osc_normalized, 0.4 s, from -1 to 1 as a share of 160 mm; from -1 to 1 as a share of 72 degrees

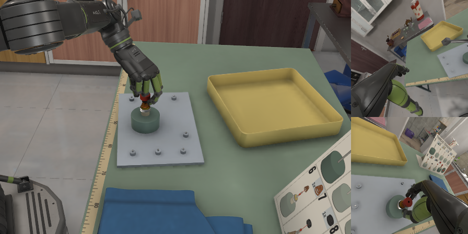R 501 -273 106, -1 1 -100, 60 -80 -1, 32, tips 15 23 124, 24 70 125, 6 71 126, -10 41 65, -22 40 57. L 426 37 320, 0 0 -100, -100 0 0, 96, tips 15 12 123, 21 -106 124, 4 -106 125, -13 -107 122, -28 -104 102. Base. Camera 241 -1106 674, 31 75 -59, 93 -36 4

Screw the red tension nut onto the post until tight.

[0.000, 0.005, 0.004, -0.004, -0.007, 0.622, 0.33, 0.000, 0.000, 0.000, 0.000, 0.000, 0.000, 0.000, 0.000, 0.000, 0.000, -0.006, 0.006, 0.000, 0.000, 0.007, -0.001, -0.005, 0.000, 0.000, 0.000, 0.000, -1.00, 0.000, 0.000, 0.000, 0.000, 0.000, 0.000, 0.000, 0.000, 0.000, 0.000, 0.000, 0.000, 0.000, 0.000, 0.000, 0.000, 0.000, 0.000]
